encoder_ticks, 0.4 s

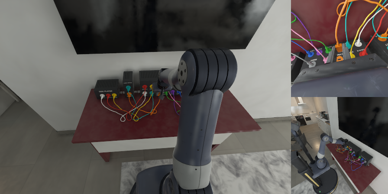R joints 1 32 90 3 37 -5, 582 -4 122, 38 2 -93, -4 100 1, 20. Torso joints 403. Base. Head -6 46. Camera 21 145 676, 69 -7 -72, -10 -100 0
2062,2409,3068,2080,2464,1986,20,403,0,0,2048,1983,2568

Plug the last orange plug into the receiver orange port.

2078,2479,2957,2054,2499,2038,0,403,0,0,2048,1983,2568
